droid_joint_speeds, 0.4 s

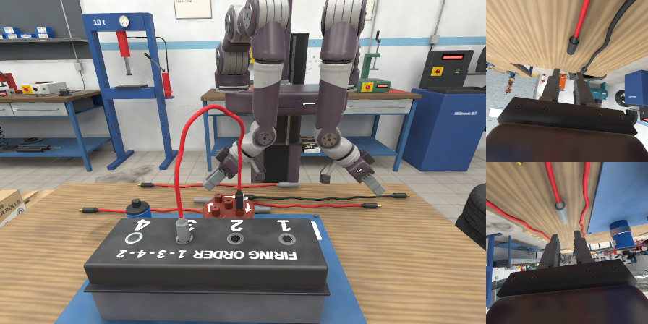R joints -19 57 21 110 104 -43 11, 333 -250 78, -3 -71 -71, 100 -4 0, 29. L joints -21 54 28 102 105 -45 6, 354 238 76, 3 71 -70, -100 4 0, 29. Torso joints 851. Base. Camera 961 -129 425, -91 -3 -41, -3 100 -1

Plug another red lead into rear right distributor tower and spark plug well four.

[0.00, 0.18, 0.04, -0.16, -0.07, 0.01, 0.09, 0.69, -0.01, 0.17, 0.02, -0.15, -0.03, 0.02, 0.05, 0.69, 0.000, 0.000, 0.000, 0.000]
